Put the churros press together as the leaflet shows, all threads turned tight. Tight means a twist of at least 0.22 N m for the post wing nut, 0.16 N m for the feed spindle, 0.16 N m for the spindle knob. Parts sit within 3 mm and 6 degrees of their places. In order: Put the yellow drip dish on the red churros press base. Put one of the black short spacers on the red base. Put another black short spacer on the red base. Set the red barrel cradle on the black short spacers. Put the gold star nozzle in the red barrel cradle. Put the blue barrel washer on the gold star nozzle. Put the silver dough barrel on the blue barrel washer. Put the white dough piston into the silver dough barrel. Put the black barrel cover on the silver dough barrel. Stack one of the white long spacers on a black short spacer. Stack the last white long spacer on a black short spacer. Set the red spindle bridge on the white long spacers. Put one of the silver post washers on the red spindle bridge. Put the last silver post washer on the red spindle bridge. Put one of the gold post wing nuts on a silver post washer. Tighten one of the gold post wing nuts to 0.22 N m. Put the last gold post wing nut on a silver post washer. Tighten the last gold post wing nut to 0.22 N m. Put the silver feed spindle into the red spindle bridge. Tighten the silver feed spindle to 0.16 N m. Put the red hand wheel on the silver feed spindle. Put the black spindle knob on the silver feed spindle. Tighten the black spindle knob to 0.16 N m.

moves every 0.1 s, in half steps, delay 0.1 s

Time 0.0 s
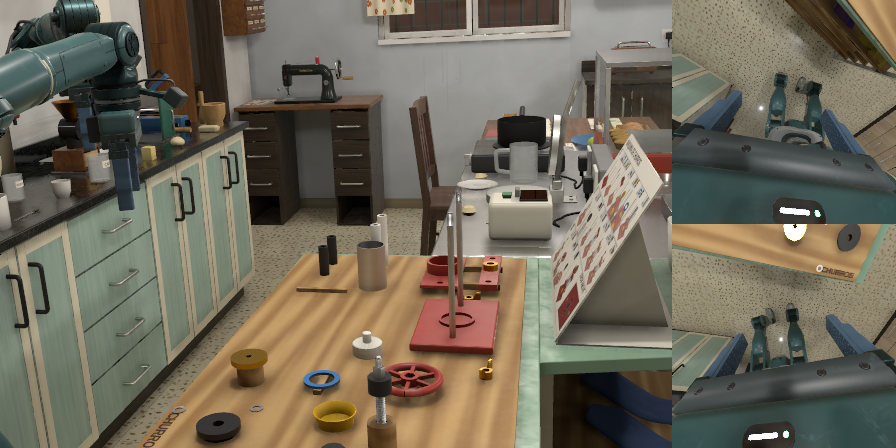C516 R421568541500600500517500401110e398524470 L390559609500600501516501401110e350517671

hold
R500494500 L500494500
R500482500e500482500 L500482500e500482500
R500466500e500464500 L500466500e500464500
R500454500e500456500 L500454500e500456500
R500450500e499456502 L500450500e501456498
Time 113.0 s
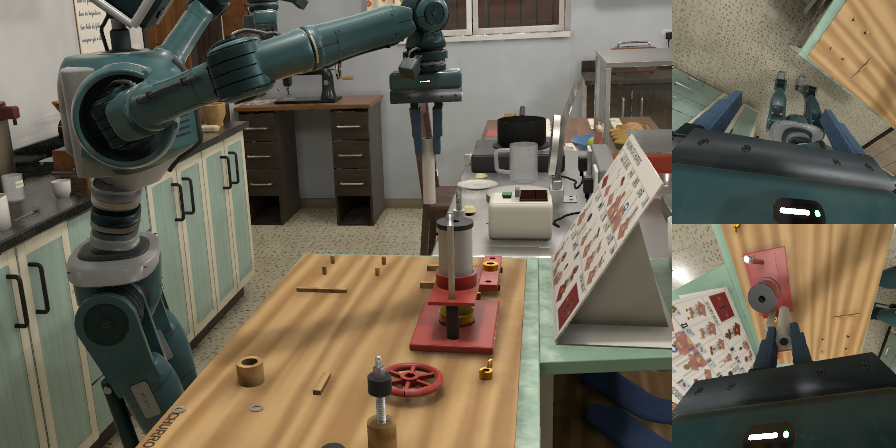C516 R534562572500600501401500517018e464524553 L461541706500600501513501401110e423499769

R517460403498506499500
R517468409498506499500
R513496438498506499500
R508524468497504501500
R504526486497502501500
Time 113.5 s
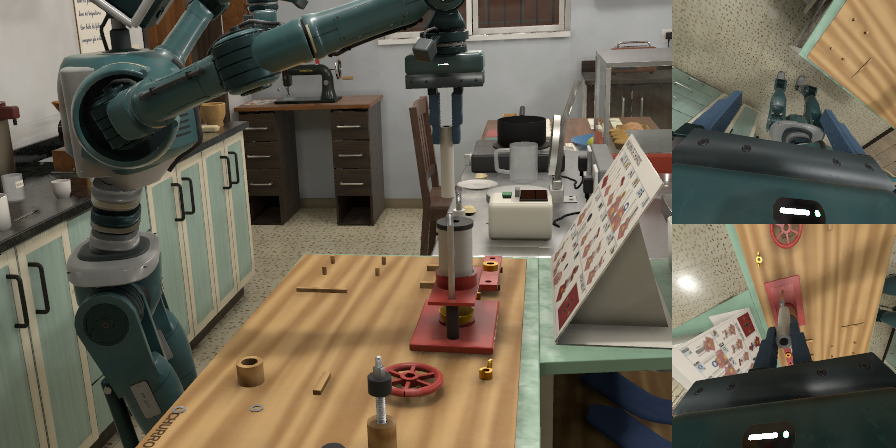C516 R538558553500600500402500522018e466524556 L461541706500600501513501401110e423499769

hold
hold
hold
R500500500
hold
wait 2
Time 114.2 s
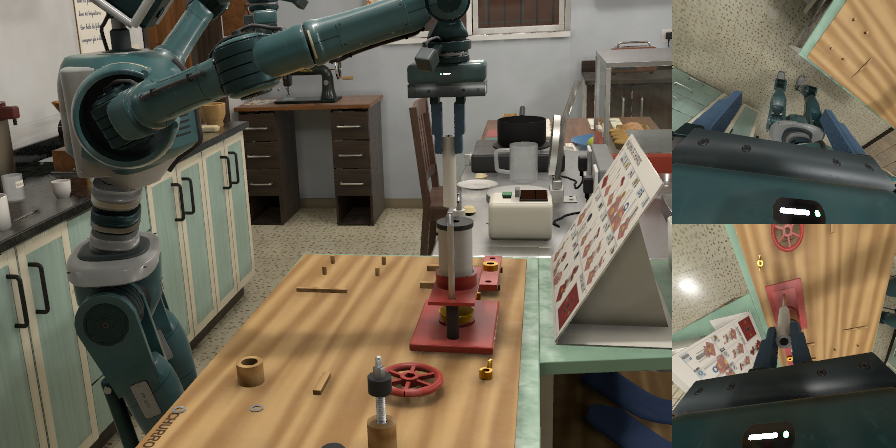C516 R539559552500600500403500523018e466524556 L461541706500600501513501401110e423499769

R499508502
R499516502
R499518502
R500516500
hold
R500502500
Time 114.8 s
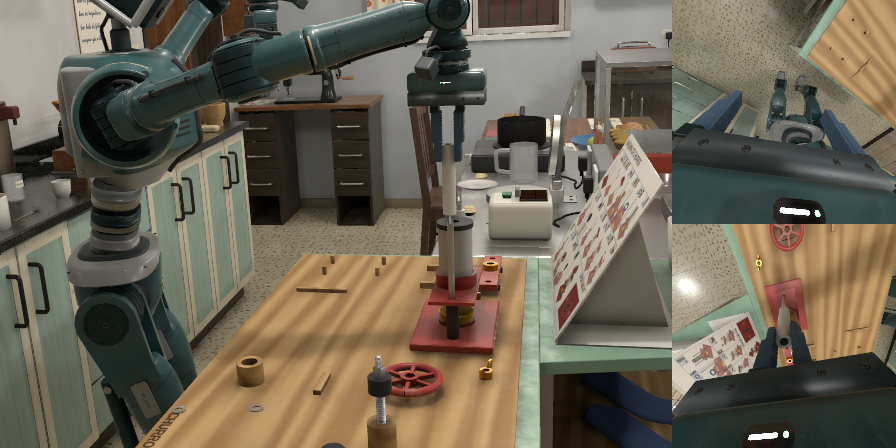C516 R538563553500600500403500522018e465526554 L461541706500600501513501401110e423499769

hold
hold
R500522500
R500546500
R500558500
R500502500
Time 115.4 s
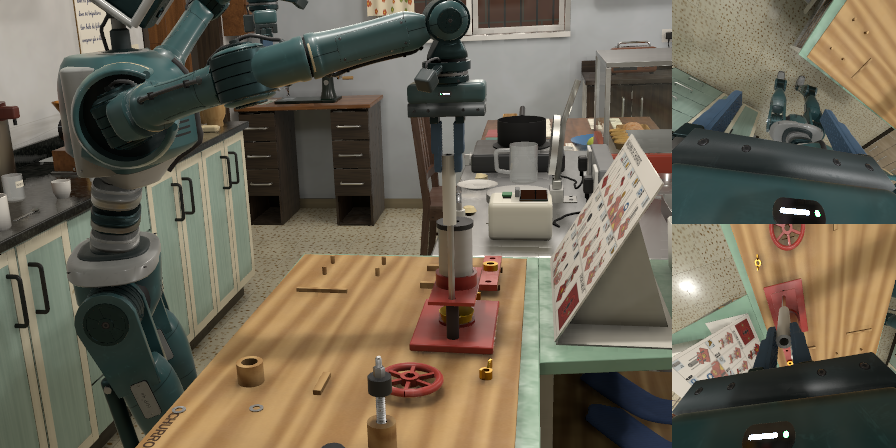C516 R538566553500600500403500523018e465527553 L461541706500600501513501401110e423499769

hold
hold
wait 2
R500496500
R500494500
R500494500
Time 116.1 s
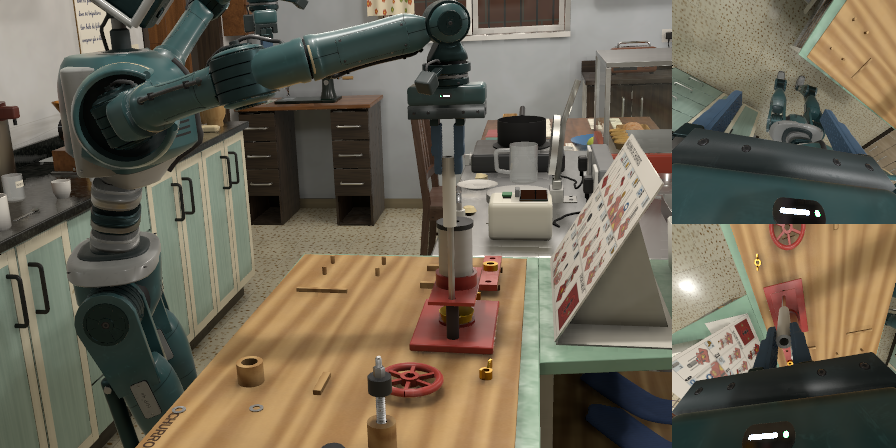C516 R538567553500600500403500523018e465527553 L461541706500600501513501401110e423499769

hold
hold
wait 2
R502504501
R503508499
R501510498
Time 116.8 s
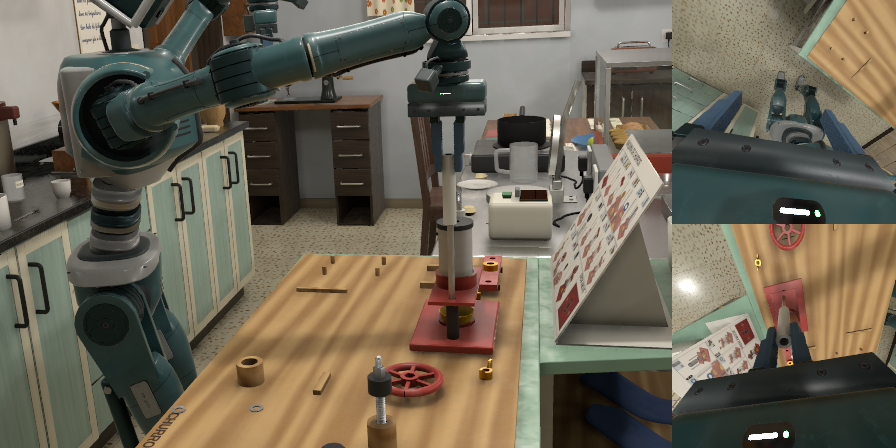C516 R539567553500600500403500523018e465528553 L461541706500600501513501401110e423499769

R500510500
hold
hold
hold
R498524499
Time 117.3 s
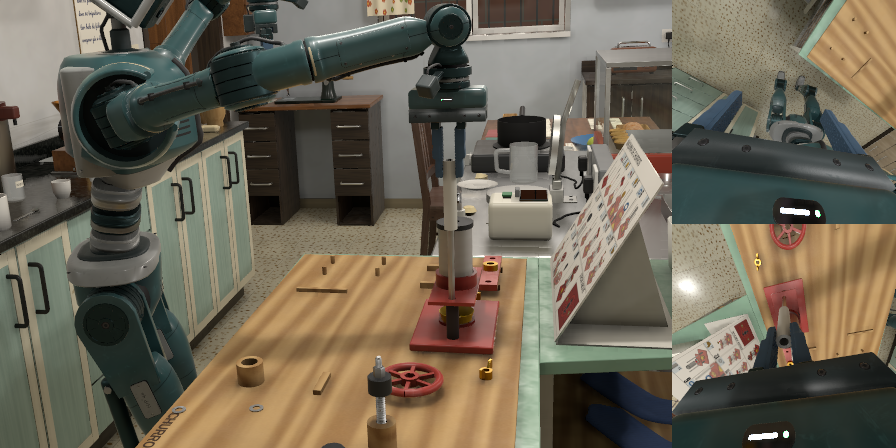C516 R539568553500600500403500523018e465528553 L461541706500600501513501401110e423499769

R498548499
R500562500
R500562500
R500562500
R500560500
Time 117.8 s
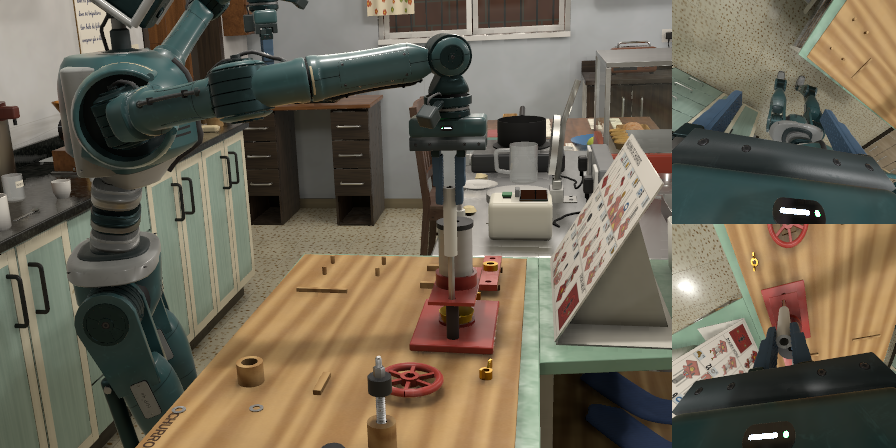C516 R539582553500600500403500523018e464535550 L461541706500600501513501401110e423499769

R500560500
R500554500
R500540500
R500526500
R500512500
